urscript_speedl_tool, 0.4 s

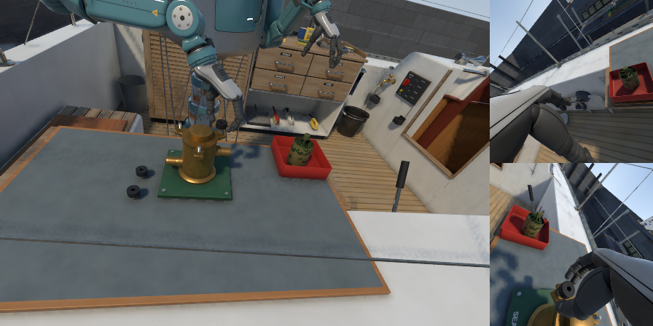R -3 291 503, 0 100 -1, 87 -1 -49, 38, tips 14 19 124, 24 73 125, 7 73 125. L 297 179 854, 0 100 0, -74 0 67, 96, tips 15 12 123, 21 -106 124, 4 -106 125. Base. Camera 464, 12 63 77, 98 -19 0

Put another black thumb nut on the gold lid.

speedl(in_tool([0.000, 0.000, -0.015, 0.00, 0.00, 0.00]), a=5) # right
rq_move(154) # right
set_thumb([0.000, 0.000, 0.000]) # right
set_index([0.000, 0.002, 0.003]) # right
set_middle([0.000, 0.000, 0.000]) # right
speedl(in_tool([0.000, 0.000, 0.000, 0.00, 0.00, 0.00]), a=5) # left
rq_move(0) # left
set_thumb([0.000, 0.000, 0.000]) # left
set_index([0.000, 0.000, 0.000]) # left
set_middle([0.000, 0.000, 0.000]) # left
set_base([0.000, 0.000, 0.000])
